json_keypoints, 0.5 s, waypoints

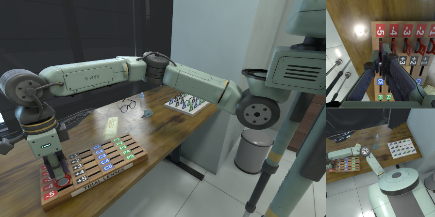R 639 428 99, 0 0 -100, 94 -33 0, 3. Base. Camera 237 523 451, 49 -75 -44, -83 -55 2
{"arm": {"points": [639.7, 427.8, 219.2, 628.6, 431.8, 99.3, 650.0, 424.4, 99.2]}, "base": [0.0, 0.0, 0.000]}

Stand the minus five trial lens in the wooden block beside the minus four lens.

{"arm": {"points": [639.1, 428.0, 196.7, 622.9, 434.1, 76.7, 655.6, 422.7, 76.8]}}
